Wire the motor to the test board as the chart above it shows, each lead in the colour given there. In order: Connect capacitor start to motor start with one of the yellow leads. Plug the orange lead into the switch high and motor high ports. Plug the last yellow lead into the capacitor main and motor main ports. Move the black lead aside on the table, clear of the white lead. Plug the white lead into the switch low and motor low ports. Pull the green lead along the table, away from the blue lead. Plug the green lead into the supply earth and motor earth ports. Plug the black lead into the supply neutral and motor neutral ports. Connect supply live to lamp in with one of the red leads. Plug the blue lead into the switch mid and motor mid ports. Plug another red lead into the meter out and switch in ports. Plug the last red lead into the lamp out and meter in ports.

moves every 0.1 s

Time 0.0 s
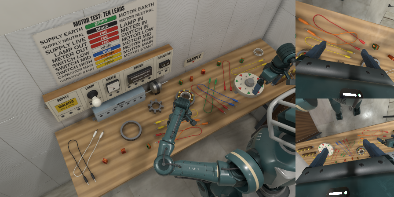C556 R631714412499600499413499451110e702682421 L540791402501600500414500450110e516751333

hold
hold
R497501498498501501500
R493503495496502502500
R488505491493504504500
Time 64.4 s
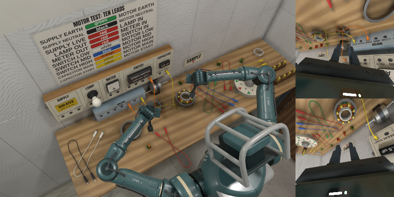C556 R565759458509583555402500517026e634713428 L505773418511582556402500520026e458734322

R532508522501525500500 L535497518500523500500
R523511522501525500500 L537499524500524500500
R517513522500525499500e488504503 L539501529500524500500e518503537
R512515522500524499500 L540503532500523500500e523504543
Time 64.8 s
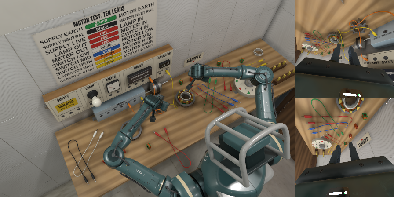C556 R574764468530583548415500552026e633716429 L521773429530582548415500553026e464735336

R510515522501524500500 L541503532500523500500e526507542
R508514519501521500500 L536502527500520500500e526508537
R506510515501516500500 L528501521501516500500e522506528
R503506508500510499500 L516501512501510500500
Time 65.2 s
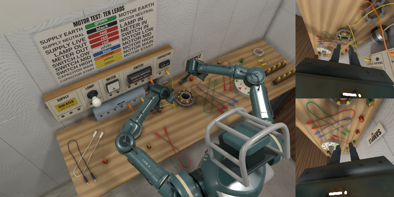C556 R578769475542582538433500574026e626720430 L535774440542582538433500574026e474738352

hold
hold
R500499500
L500500500
hold
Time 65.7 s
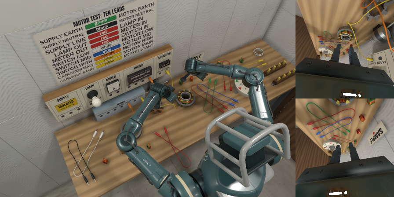C556 R578769476543582537434501575026e625720430 L535774440543582538433500575026e475738354

hold
B500499500
B501496499
B502493498
B503490497
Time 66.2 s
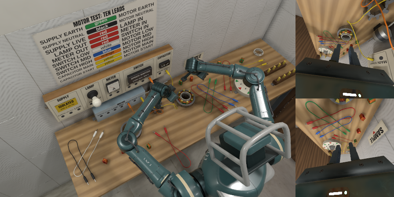C556 R579769477543582537434501575026e626720431 L537774441543582538434500575026e477738355

B503488496
B503486495
B504483494
B505481494
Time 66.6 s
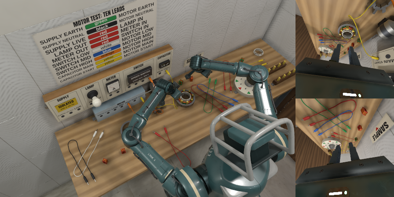C556 R586769481544582537435501576026e632720435 L543774446543582538435500576026e482738361

B505479493
B506476492
B506474491
B507472491
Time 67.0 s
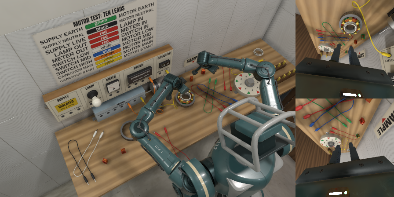C556 R597769488545582536437501578026e643720441 L554774454544582537437500577026e490738371

B507470491
B508468490
B508467489
B508466488
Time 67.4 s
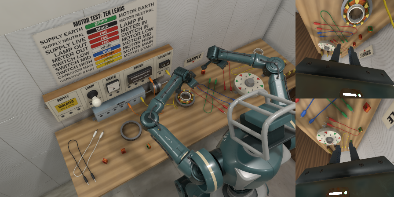C556 R612769497546582534439501579026e656720449 L568774465545582535439500579026e502738383

B509464488
B509463488
B509462488
B509461488
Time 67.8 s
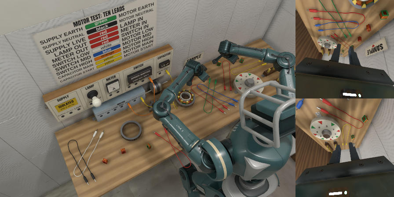C556 R631769507547582533442501582026e673720457 L585774477546582533442500581026e516738397

B510460487
B510460487
B510459487
B509459487
